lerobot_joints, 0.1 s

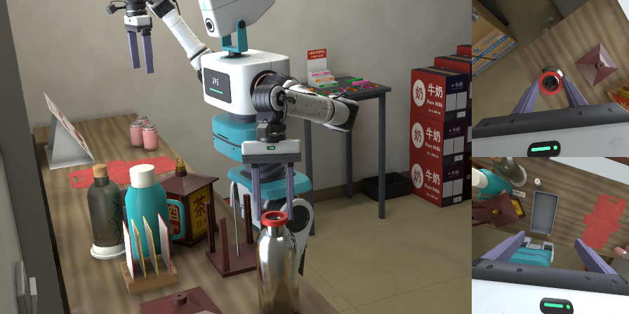R joints 154 22 -114 85 -33 102 -124, 357 -107 484, 0 0 -100, 0 -100 0, 128. L joints 132 94 -111 77 74 -100 38, 347 703 244, 11 18 -98, 85 -53 0, 58. Torso joints 400. Base. Camera 946 1778 783, -41 -86 -31, -89 45 -7
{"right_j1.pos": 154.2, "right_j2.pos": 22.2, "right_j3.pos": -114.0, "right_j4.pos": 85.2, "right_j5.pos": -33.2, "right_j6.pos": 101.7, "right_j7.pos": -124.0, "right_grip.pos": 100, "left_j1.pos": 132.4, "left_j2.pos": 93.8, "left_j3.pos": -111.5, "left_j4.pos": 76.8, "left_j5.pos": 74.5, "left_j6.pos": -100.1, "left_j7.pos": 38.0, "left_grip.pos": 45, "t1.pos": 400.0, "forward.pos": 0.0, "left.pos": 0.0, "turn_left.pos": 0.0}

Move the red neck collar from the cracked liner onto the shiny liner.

{"right_j1.pos": 154.2, "right_j2.pos": 22.2, "right_j3.pos": -114.0, "right_j4.pos": 85.2, "right_j5.pos": -33.2, "right_j6.pos": 101.7, "right_j7.pos": -124.0, "right_grip.pos": 100, "left_j1.pos": 130.8, "left_j2.pos": 94.9, "left_j3.pos": -112.4, "left_j4.pos": 77.8, "left_j5.pos": 74.9, "left_j6.pos": -97.5, "left_j7.pos": 38.6, "left_grip.pos": 38, "t1.pos": 400.0, "forward.pos": -0.1, "left.pos": 0.0, "turn_left.pos": 0.0}
